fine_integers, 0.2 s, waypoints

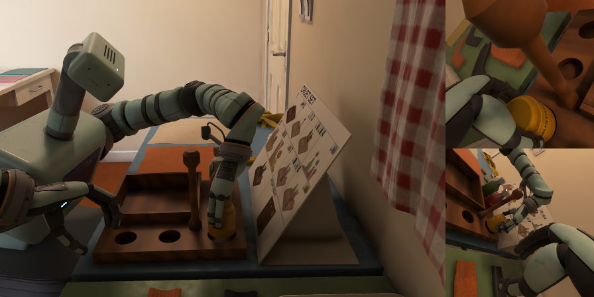R 417 -356 171, 38 14 -91, 52 79 34, 40, tips 13 13 104, 18 66 105, 4 65 105. L 558 -128 77, -6 18 -98, 15 97 17, 50, tips 13 -7 105, 17 -69 105, 4 -69 105. Base. Camera 671 -783 482, -15 92 -37, 99 15 -2
41692,-35559,17148,8538,26569,3639,3998,1271,1307,10433,1758,6585,10512,360,6545,10526,55826,-12755,7708,-2254,-30460,-2771,5011,1263,-655,10475,1745,-6930,10528,384,-6922,10511,0,0,0

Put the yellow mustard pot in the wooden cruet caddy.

41651,-35562,17181,8533,26563,3634,3984,1287,1332,10406,1754,6592,10509,364,6552,10522,55874,-12821,7450,-2256,-30476,-2686,3515,1387,-2581,10273,1694,-5665,10361,356,-6225,10423,2,1,-2
